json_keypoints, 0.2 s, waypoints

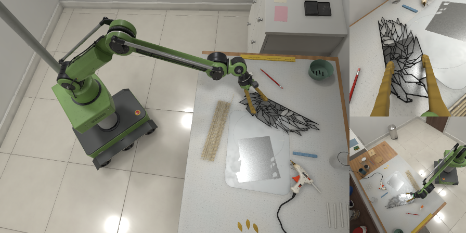R 763 -776 36, 11 -67 -73, -99 -15 -1, 82. Camera 197 -999 1135, 15 38 -91, 80 -59 -11
{"arm": {"points": [750.3, -695.4, 124.1, 813.4, -769.0, 36.9, 712.5, -783.8, 36.1]}}

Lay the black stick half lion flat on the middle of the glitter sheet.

{"arm": {"points": [754.4, -708.9, 129.1, 819.7, -785.8, 46.5, 719.1, -802.4, 45.2]}}
